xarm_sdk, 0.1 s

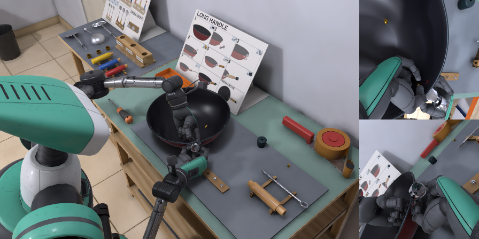R 520 117 73, 22 97 -13, 96 -24 -13, 0, tips 18 35 106, 19 55 108, 6 44 65, -10 42 58, -21 41 52. L 518 119 77, -21 -91 -37, -39 -27 88, 3, tips 18 -34 106, 21 -59 108, 7 -45 63, -10 -42 56, -22 -42 51. Base. Camera 298 -659 952, 17 71 -68, 95 -30 -8
right.set_servo_cartesian([519.6, 117.1, 73.0, -136.8, -79.5, 33.5])
right.set_gripper_position(0)
right.move_thumb(17.7, 35.5, 106.1)
right.move_index(19.1, 54.6, 108.0)
right.move_middle(6.3, 44.0, 65.2)
right.move_ring(-10.0, 42.4, 57.8)
right.move_little(-21.3, 40.8, 52.5)
left.set_servo_cartesian([518.5, 119.0, 76.8, 112.8, -17.1, -19.9])
left.set_gripper_position(30)
left.move_thumb(18.0, -33.6, 106.0)
left.move_index(21.2, -59.1, 107.9)
left.move_middle(6.7, -44.7, 63.0)
left.move_ring(-10.5, -42.2, 55.9)
left.move_little(-22.1, -41.8, 50.5)
base.move(0.0, 0.0, 0.0)

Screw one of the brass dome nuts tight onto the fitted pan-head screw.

right.set_servo_cartesian([519.8, 118.3, 73.7, -137.0, -79.4, 33.8])
right.move_thumb(18.7, 39.4, 104.4)
right.move_index(19.7, 50.5, 106.2)
right.move_middle(6.2, 44.0, 65.1)
right.move_ring(-10.0, 42.6, 57.7)
right.move_little(-21.0, 40.9, 52.4)
left.set_servo_cartesian([516.4, 116.8, 76.4, 112.1, 11.2, -9.2])
left.set_gripper_position(37)
left.move_thumb(18.1, -33.6, 106.0)
left.move_index(20.8, -60.4, 109.0)
left.move_middle(6.7, -44.7, 62.9)
left.move_ring(-10.7, -42.4, 55.8)
left.move_little(-21.4, -41.0, 50.9)
